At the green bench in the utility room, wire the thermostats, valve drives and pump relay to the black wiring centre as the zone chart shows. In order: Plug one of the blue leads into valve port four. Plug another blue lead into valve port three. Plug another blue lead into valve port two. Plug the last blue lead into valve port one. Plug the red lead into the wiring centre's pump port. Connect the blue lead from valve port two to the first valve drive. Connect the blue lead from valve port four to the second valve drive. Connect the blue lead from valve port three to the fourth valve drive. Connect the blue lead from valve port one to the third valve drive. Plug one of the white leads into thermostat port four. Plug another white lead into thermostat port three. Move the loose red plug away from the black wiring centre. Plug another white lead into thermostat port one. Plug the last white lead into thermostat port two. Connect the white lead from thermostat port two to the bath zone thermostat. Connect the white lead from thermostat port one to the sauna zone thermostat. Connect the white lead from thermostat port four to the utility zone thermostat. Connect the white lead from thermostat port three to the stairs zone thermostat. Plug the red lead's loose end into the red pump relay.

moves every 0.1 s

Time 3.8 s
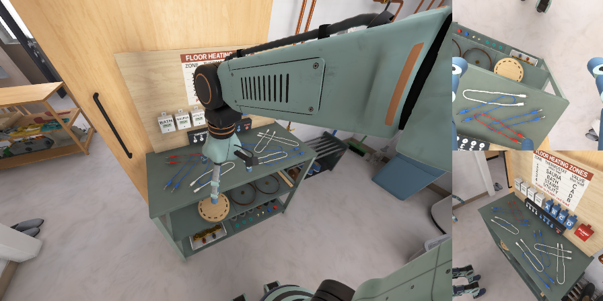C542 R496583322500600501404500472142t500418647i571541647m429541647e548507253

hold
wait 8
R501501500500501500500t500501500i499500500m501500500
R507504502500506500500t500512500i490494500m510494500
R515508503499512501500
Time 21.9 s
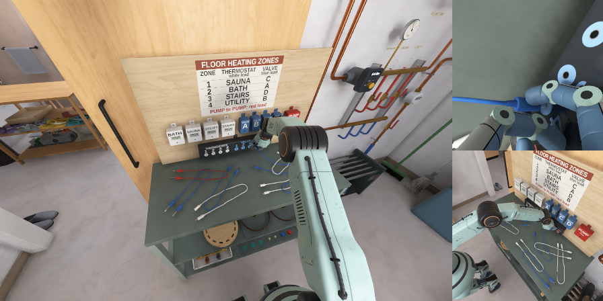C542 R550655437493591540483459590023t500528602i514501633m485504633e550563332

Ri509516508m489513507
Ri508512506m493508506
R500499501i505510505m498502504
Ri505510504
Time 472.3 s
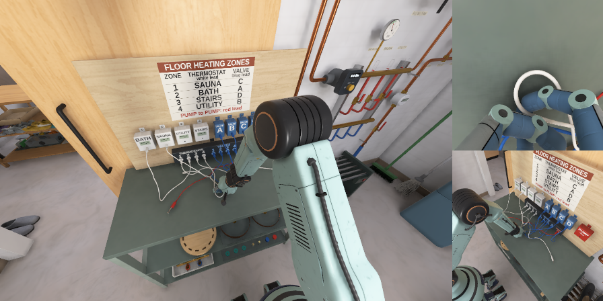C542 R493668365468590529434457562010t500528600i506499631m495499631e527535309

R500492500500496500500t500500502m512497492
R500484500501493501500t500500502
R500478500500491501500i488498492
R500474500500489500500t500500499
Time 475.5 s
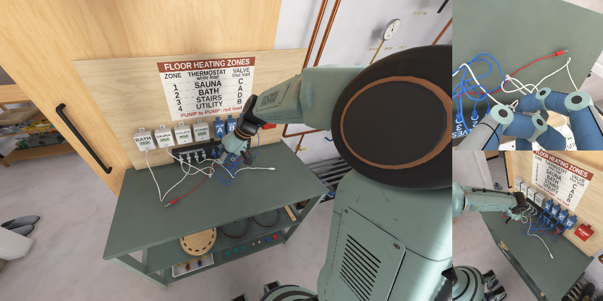C542 R496606357457590503410457505011t500528601i503498632m492499633e540513278

hold
Rt500500498
hold
hold
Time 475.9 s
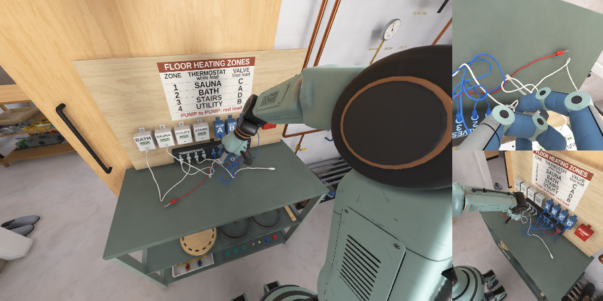C542 R496606357457590503410457505011t500528600i503498632m492499633e540513278

hold
hold
Rt500500501
hold
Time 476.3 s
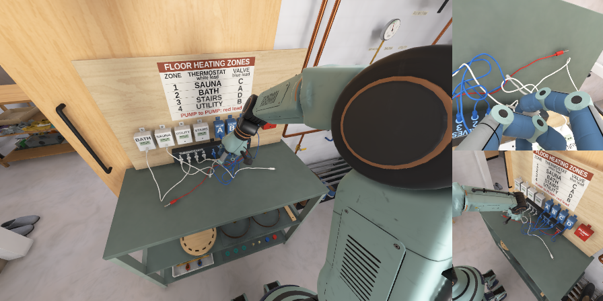C542 R496606357457590503410457505011t500528600i503498632m492499633e540513278

Rt500500502
Rt500500502
hold
Rt500500498
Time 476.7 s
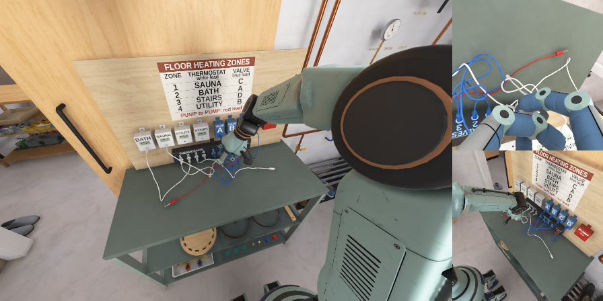C542 R496606357457590503410457505011t500528602i503498632m492499633e540513278

hold
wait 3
Rt500500501
hold
Rt500500502
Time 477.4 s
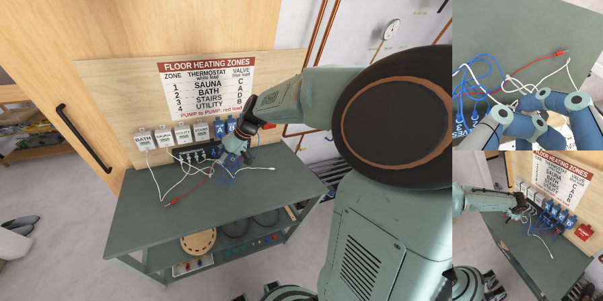C542 R496606357457590503410457505011t500528601i503498632m492499633e540513278

Rt500500502
hold
R501497498t500500498
R499491498t500499497
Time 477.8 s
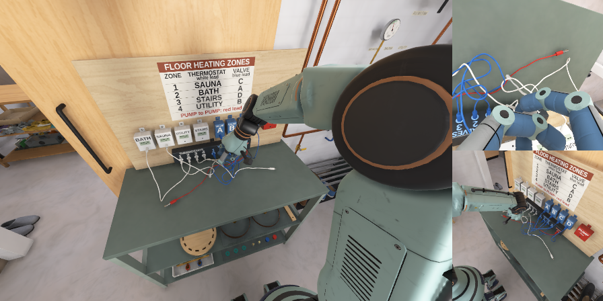C542 R496606357457590503410457505011t500528602i503498632m492499633e540513278

R497484499500501500500
R497480499
R497478498
R497477498t500500501i488496489m514498491
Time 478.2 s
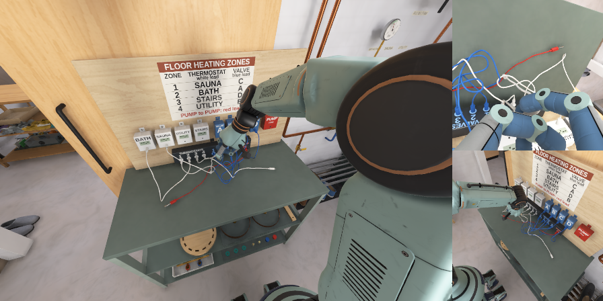C542 R493598357457590503410457506011t500527599i499497629m490501636e540512276

R497476498t500501502m515498490
R497477498i490497491m514496490
R497480498t500501502i493497493m514496490
R499487497
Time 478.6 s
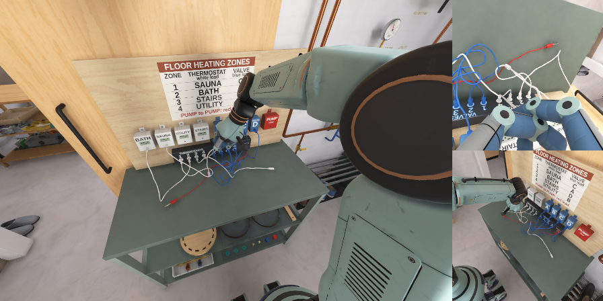C542 R492592358457590502410457506020t500529601i490494622m487503640e540512275

Rt500499499m515496490
Rm515496491
hold
R502494497m515496491
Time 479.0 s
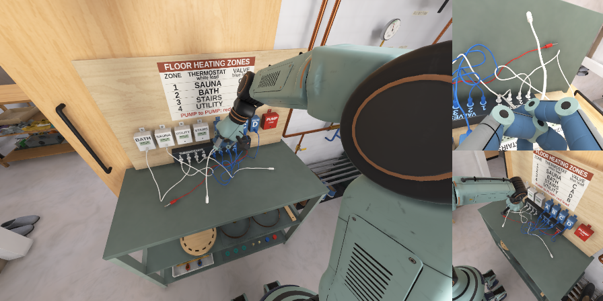C542 R491591358457590502410457506022t500528598i489493620m485504642e540512275

Rm516496491
Rt500500502m516496491
Rt500500503
Rm516495491
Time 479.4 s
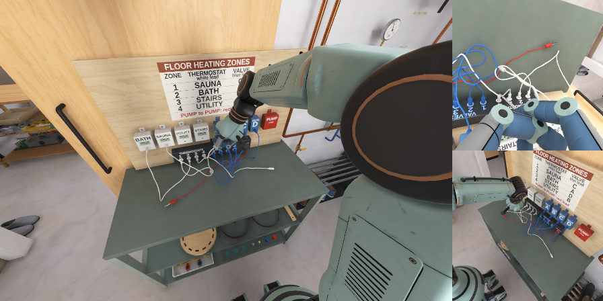C542 R491591358457590502410457506023t500528600i489493620m484505643e540512275

Rt500500503
Rm516495491
Rt500499500
hold
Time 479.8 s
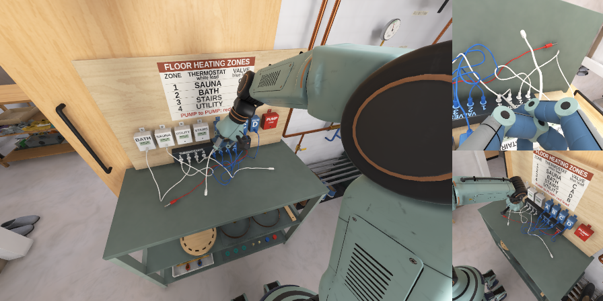C542 R491591358457590502410457506023t500529599i489493621m484504643e540512275

Rm516495491
hold
hold
Rt500500502
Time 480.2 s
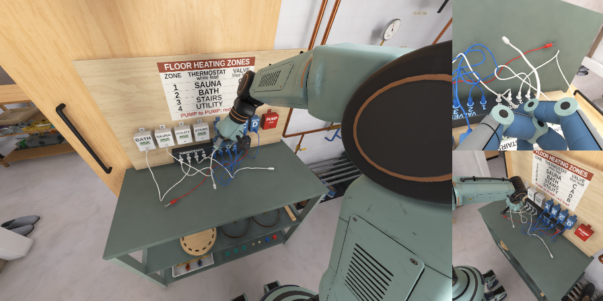C542 R491591358457590502410457506021t500528598i489493620m486504643e540512275

Rt500500503m516495491
Rt500500503
Rt500500503
Rm516495490
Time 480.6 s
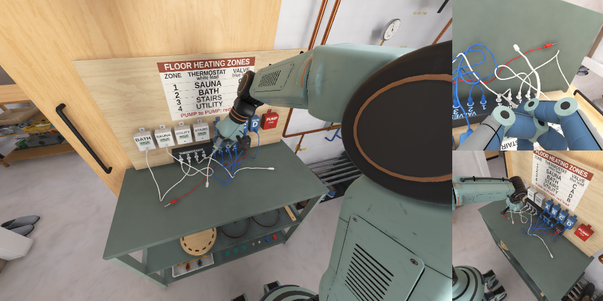C542 R491591358457590502410457506020t500529600i489493620m488503643e540512275

Rt500499501m515495491
Rt500498500m515495491
Rm515495490
Rt500499501m515495490
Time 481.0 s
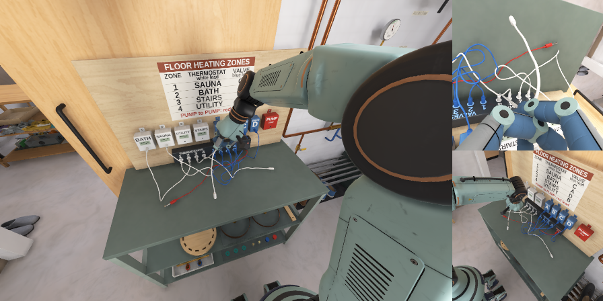C542 R491591358457590502410457506019t500528598i489493620m489502643e540512275

hold
Rt500500502m515495490
Rt500500503
Rt500500503m515495490
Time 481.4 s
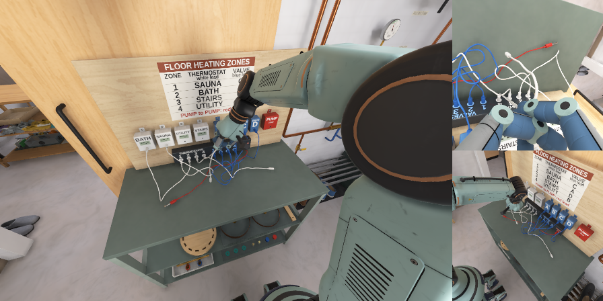C542 R491591358457590503410457506020t500529599i489493620m489502643e540512275

Rt500500503
Rm515495490
Rt500499501
Rt500498500m515495490
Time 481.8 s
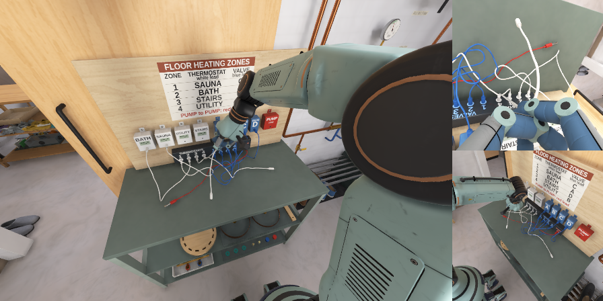C542 R491591358457590503410457506019t500529599i489493620m490502643e540512275

hold
Rt500499501m515495490
hold
Rt500500502
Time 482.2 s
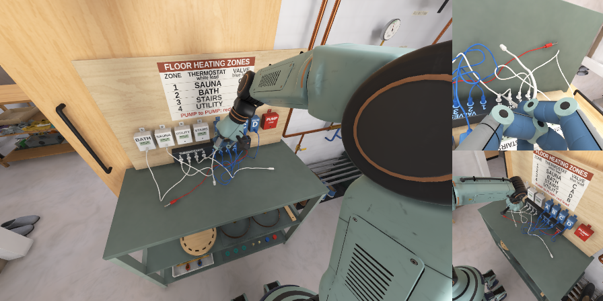C542 R491591358457590503410457506019t500528598i489493620m490502643e540512275

Rt500500503m515495490
Rt500500503
Rt500500503
Rm515495490
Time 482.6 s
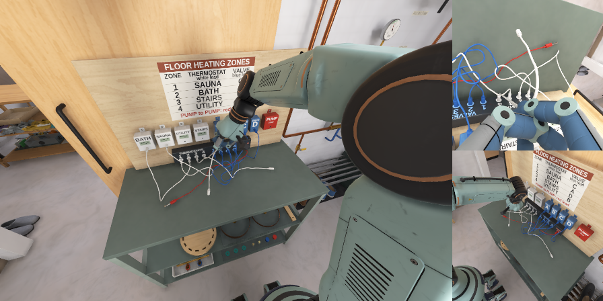C542 R491591358457590503410457506019t500529599i489493620m490502643e540512275

Rt500499501
Rt500498500
Rm515495490
hold
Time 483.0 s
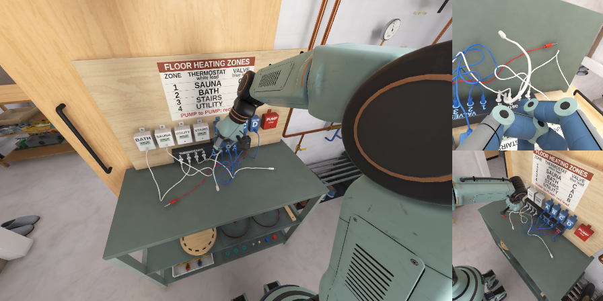C542 R491591358457590502410457506016t500528598i489493620m494501641e540512275

Rt500500502m514495489
R500500500500501500500t500500503m512494489
Rt500500503m511494489
Rt500500503m511495489
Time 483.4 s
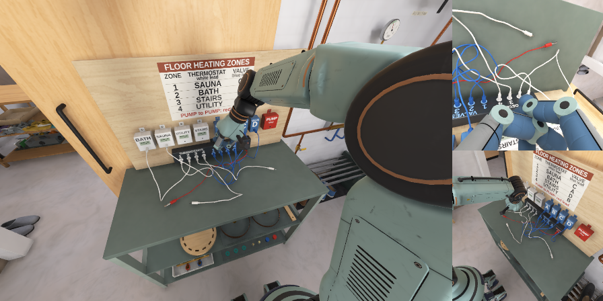C542 R492590357457590503410457507015t500528599i489491618m503497634e540512274

Rt500500504
Rt500500503
Rt500499501
hold
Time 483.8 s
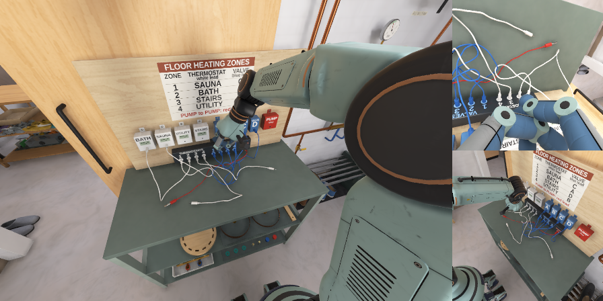C542 R492590357457590503410457507016t500529599i489492619m503498634e540512274

hold
R494506498t500488517i510508511m497502497
R486514495501499500500t500462533i524516514m481511499
R477523491t500453531i529519513m480512500
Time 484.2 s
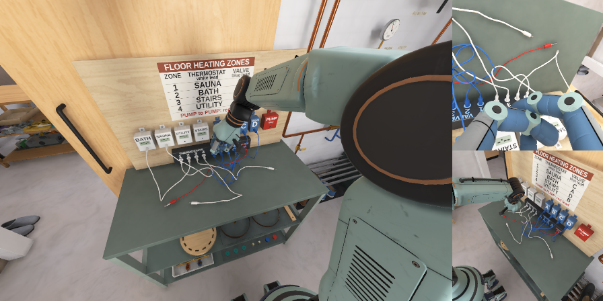C542 R487594356457590503410457505003t500515614i504495630m494505634e540512275

R470530488500499500500t500458526i523516507m482509499
R467535487500499501500t500476511i510509500m491505499
R468538487500499501500t500490504i504504501
R472542488t500496501
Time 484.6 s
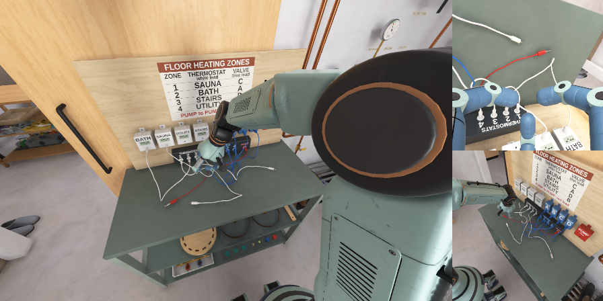C542 R475608351456590503410456504025t500480632i518509632m482511633e535514279

R477546491500499500500i501502500
R484550494
R490552496
R494553497
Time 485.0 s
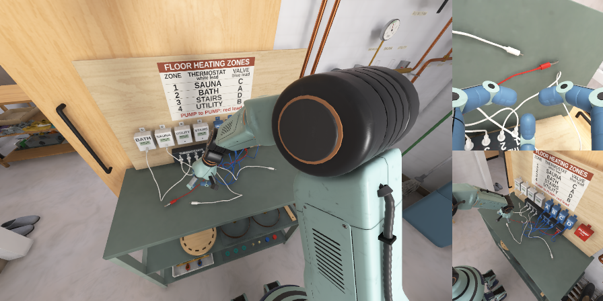C542 R467632348457590502410456504028t500478632i519511632m481511633e528519288

R495553498
R495551499501500501500
R496548498
R497536498
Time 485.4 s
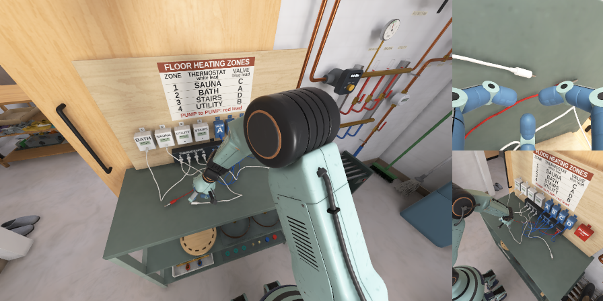C542 R465653348456590502410456503028t500478632i519511632m481511633e521528299

R498524499
R500513500500500500500
hold
R500500500
hold
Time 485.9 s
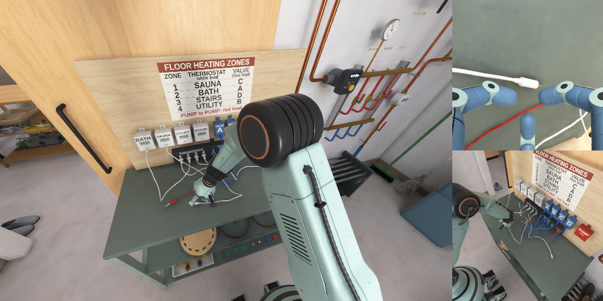C542 R465658348456590502410456503028t500478632i519511632m481511633e519532302

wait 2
Rt500508506
Rt500511503
Rt500517494
Rt500520489
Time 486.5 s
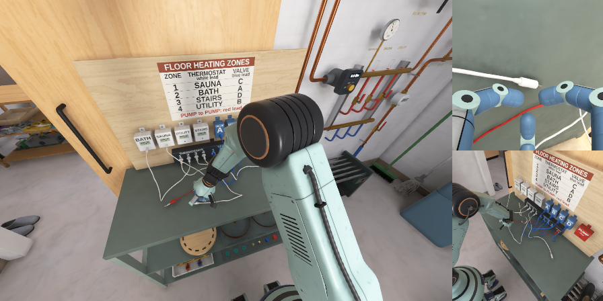C542 R464658348456590502410456503021t500489635i519511632m481511633e519532302

Rt500519488
Rt500517487
Rt500516485
Rt500515484
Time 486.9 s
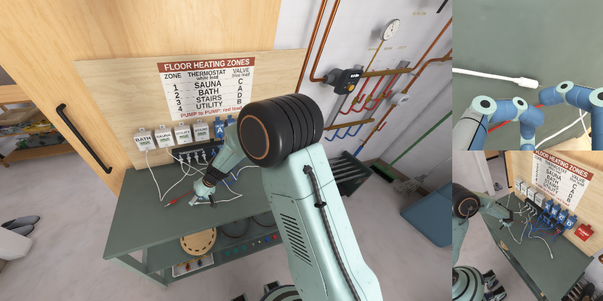C542 R464658348456590502410456503021t500512618i519511632m481511633e519532302

Rt500513485
Rt500511487
hold
hold
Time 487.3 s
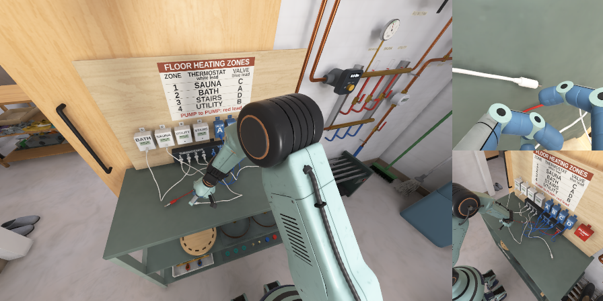C542 R464658348456590502410456503031t500527601i519511632m481511633e519532302

R498508499500499500500t500501499
R497516499500497500500t500500501
R497519499499497499500
R498518499t500500502
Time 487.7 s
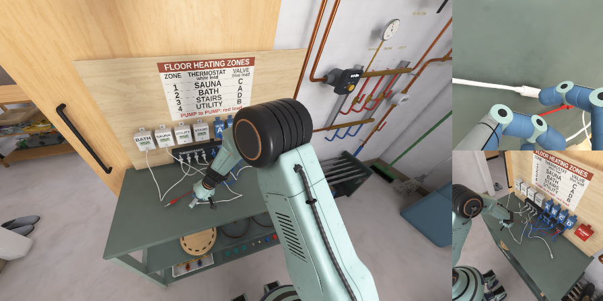C542 R464662347456590501410456501032t500528601i519511632m481511633e517535305

R499515499500499500500
R500512499
R500506500
hold
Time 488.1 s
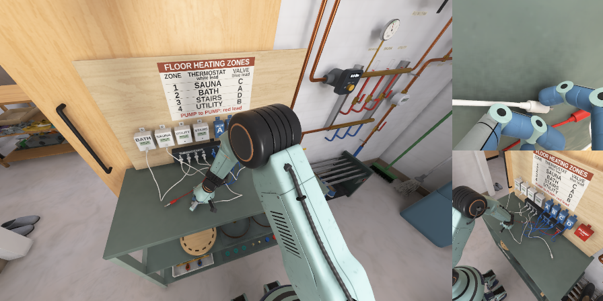C542 R463669347456590500410456500032t500528602i519511632m481511633e515539308

hold
Ri493496502m507496502
hold
Ri492495499m509495499
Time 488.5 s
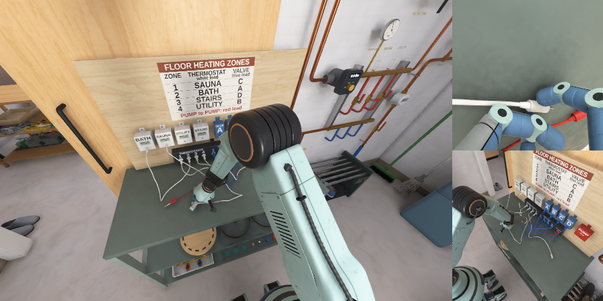C542 R463668347456590500410456500029t500528602i517510634m484510634e515539308

Ri490495496m509493496
Ri490494494m508493495
Ri489495494
Rt500500498m508496496
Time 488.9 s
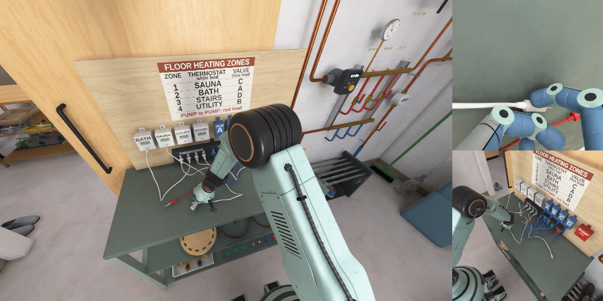C542 R463668347456590500410456500020t500528602i512504633m488506634e515538308

Rt500500497
Ri490499495
hold
hold
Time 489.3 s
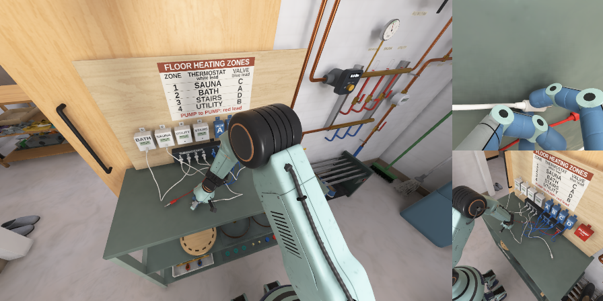C542 R463668347456590500410456500020t500528599i512504633m487506634e515538308

R500497500t500500501
R500491500
R500486500
R500484500
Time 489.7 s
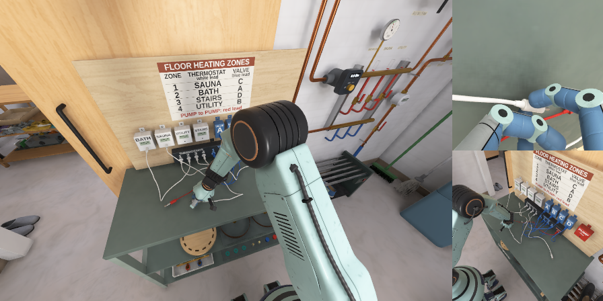C542 R463664347456590500410456500019t500528601i511504633m487504634e516536306

R500486500
R500488500
R500493500
hold
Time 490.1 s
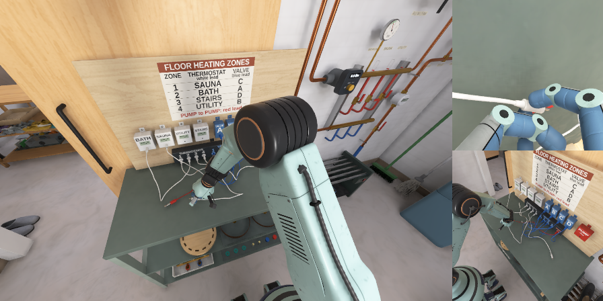C542 R463660347456590500410456500019t500528600i511504633m487504634e518533304

hold
R499491503500502500500
R498480505500504500500
R497469507500505500500
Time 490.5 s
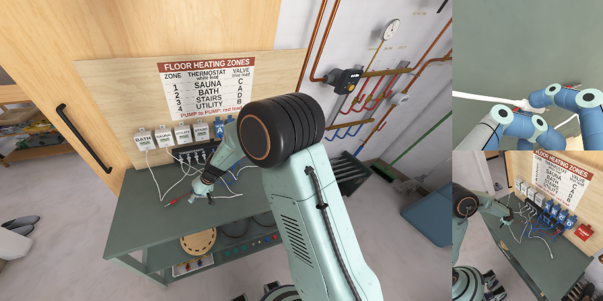C542 R463654348456590502410456503019t500528600i511504633m487504634e519531301

R497462509500507500500
R497458511500508499500
R496457511500508499500
R495458512500508499500
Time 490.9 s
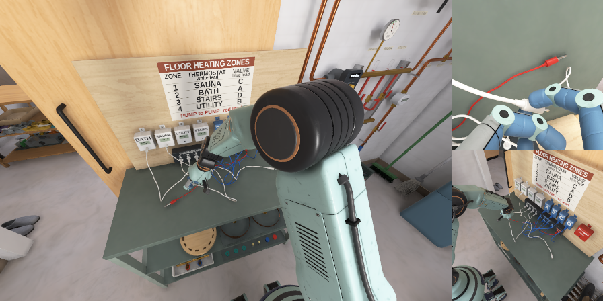C542 R461636353458590507411457514019t500528601i511504633m487504634e523524294

R495459514500510499500
R493463520500515499500
R490470526500519499500
R488480530499522499500
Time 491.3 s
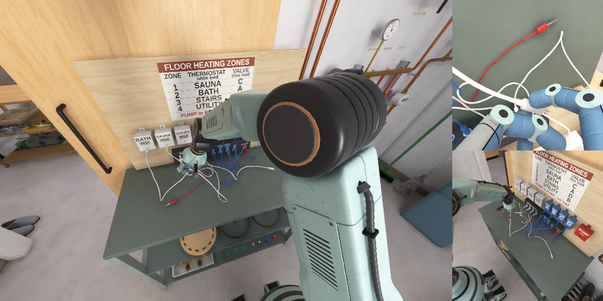C542 R458621363462591516416458535019t500528600i511504633m487503634e524521290

R488490531499523499500
R488496534500525499500
R488500533500525499500
R487500532500525499500
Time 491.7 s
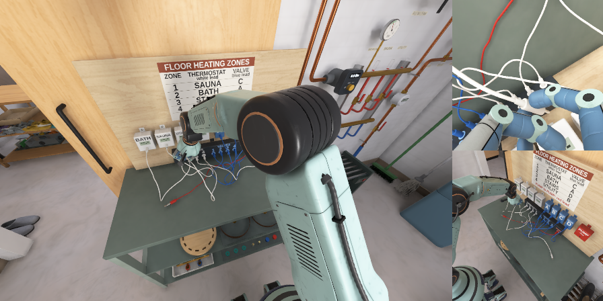C542 R453619377471592527433460563019t500528601i511504633m488503634e518526295

R487500533500525499500
R487500534500525499500
R487500533500524500500
R488502532500523500500
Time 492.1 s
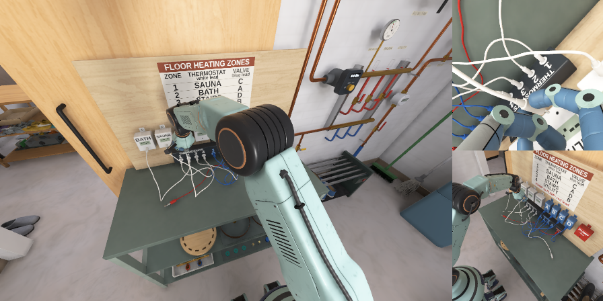C542 R449619390482592534457462582019t500528600i511504633m488503634e510537303

R489505530499521499500
R492512521500513500500
R496517510501505500500
R500511503
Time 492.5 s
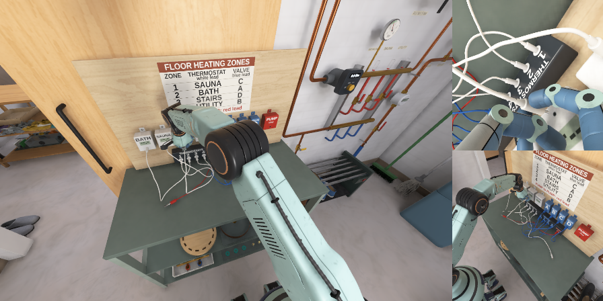C542 R446624400490593536474463589019t500528600i511504633m488503634e504548309

R500504500
hold
hold
hold
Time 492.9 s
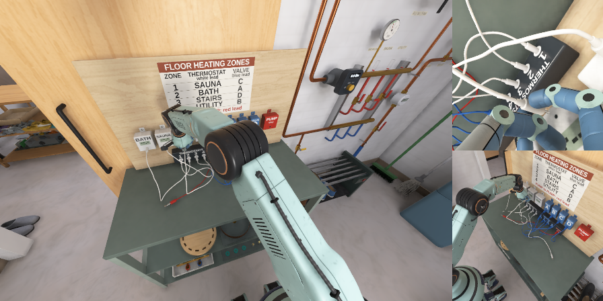C542 R446624400490593536474462589019t500528601i511504633m488503634e503549310

hold
hold
hold
hold
R501499503500497500500
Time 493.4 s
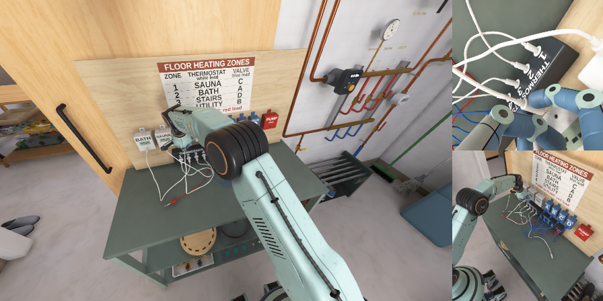C542 R446624400490593536474462589019t500528600i511504633m488503634e503548309

R503499506500494501500
R503499508500492501500
R503499507500492500500
R501500504
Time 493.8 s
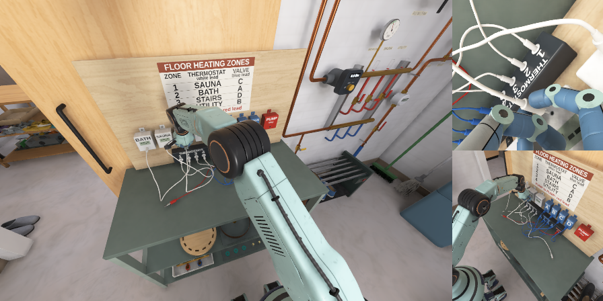C542 R447624402486593535465462586019t500528601i511504633m488503634e505549311

hold
hold
hold
R500500502
R499500504
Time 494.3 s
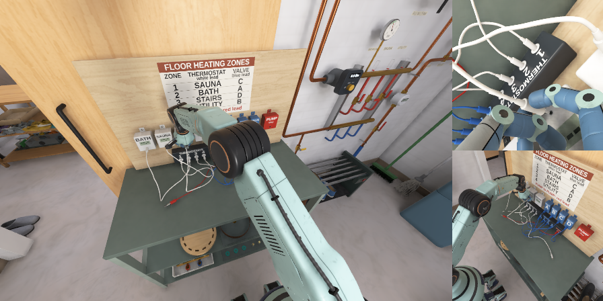C542 R447624403485593535464462585019t500528600i511504633m488503634e505550312

R498499505500501500500
R498498505500502500500
R498498504500502500500
R498499504
